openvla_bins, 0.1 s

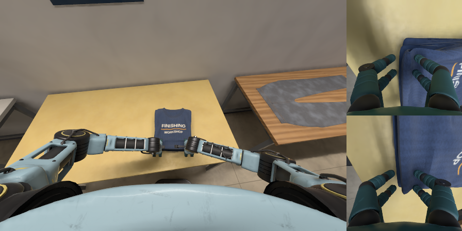R 98 218 775, 0 33 94, 0 -94 33, 37, tips 19 -26 131, 19 27 131, -19 27 131, -19 -26 131. L -99 219 776, 0 34 94, 2 -94 34, 36, tips 19 27 131, 19 -25 131, -19 -25 131, -19 26 131. Base. Head 0 57. Camera 831, 0 -54 -84

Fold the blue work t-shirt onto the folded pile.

128 129 127 127 128 128 92 128 128 128 128 128 128 128 128 128 128 128 128 128 129 127 127 128 128 110 128 128 128 128 128 128 128 128 128 128 126 128 128 128 128 128 128
